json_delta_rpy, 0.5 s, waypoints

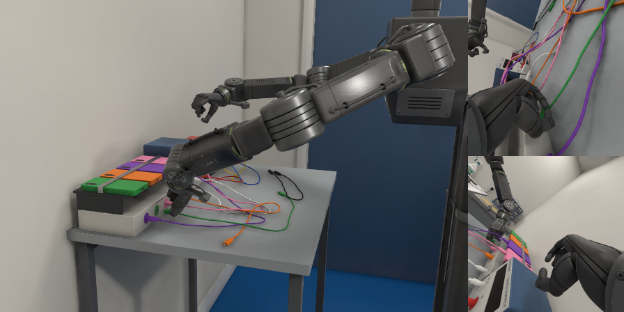R 665 -122 1029, 33 54 -77, 17 77 61, 7, tips 15 26 90, 15 53 92, 6 36 62, -9 34 55, -18 33 50. L 611 198 841, 43 -3 -90, 0 100 -4, 0, tips 15 -31 91, 16 -46 92, 5 -37 56, -8 -34 51, -18 -34 46. Base. Camera 178 1184 1255, 27 -93 -24, -96 -28 1

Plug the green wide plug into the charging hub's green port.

{"right": {"position": {"x": -0.2, "y": 0.0, "z": 0.1}, "rotation": {"roll": 0.1, "pitch": 0.0, "yaw": 0.0}, "thumb": {"thumb_x": -0.4, "thumb_y": 0.2, "thumb_z": 0.5}, "index": {"index_x": -0.2, "index_y": 0.5, "index_z": 0.2}, "middle": {"middle_x": 0.0, "middle_y": 0.1, "middle_z": -0.3}, "ring": {"ring_x": 0.0, "ring_y": 0.0, "ring_z": 0.1}, "little": {"little_x": 0.1, "little_y": 0.0, "little_z": -0.3}}, "left": {"position": {"x": 6.8, "y": 0.0, "z": 1.4}, "rotation": {"roll": 0.0, "pitch": 2.0, "yaw": 1.0}, "thumb": {"thumb_x": 0.4, "thumb_y": -3.1, "thumb_z": -1.3}, "index": {"index_x": 0.4, "index_y": 2.8, "index_z": -1.7}, "middle": {"middle_x": 0.0, "middle_y": 0.0, "middle_z": -0.4}, "ring": {"ring_x": -0.1, "ring_y": 0.0, "ring_z": 0.0}, "little": {"little_x": 0.2, "little_y": 0.0, "little_z": 0.1}}, "base": {"forward": 0.0, "left": 0.1, "turn_left": 0.0}}
